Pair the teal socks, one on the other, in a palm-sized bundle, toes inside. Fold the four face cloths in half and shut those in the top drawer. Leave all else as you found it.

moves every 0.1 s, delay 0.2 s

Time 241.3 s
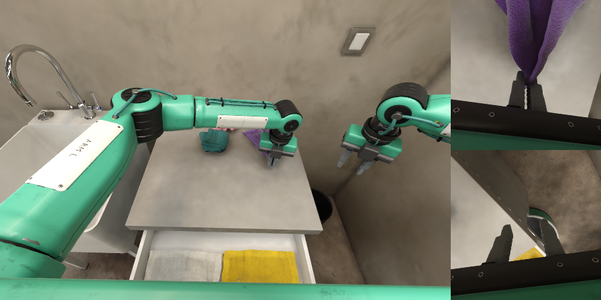C549 R589612331500600501586500449041e655548267 L540639353500600500597500475005e451567333

L478498473500510500500
L475498474499511500500
L475498475499511501500
L475498475500511501500e480494501
Re499498502 L476498474500511500500
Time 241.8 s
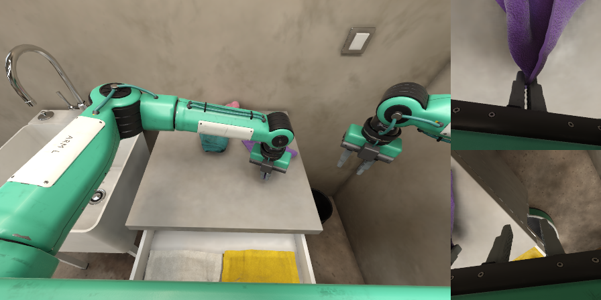C549 R589612331500600501586500449041e655548267 L532638340501600501593500462005e441564334

L476498474499511500500
L475498475499510500500
L475499474500510500500
L477498476500510500500
L486498485500507501500
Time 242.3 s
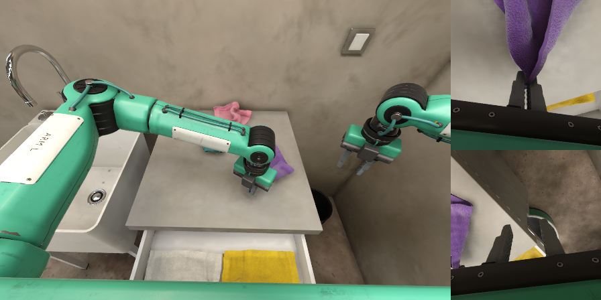C549 R589612331500600501586500449041e655548267 L518638325500600500582500443004e429562334

L495499494
hold
hold
hold
hold
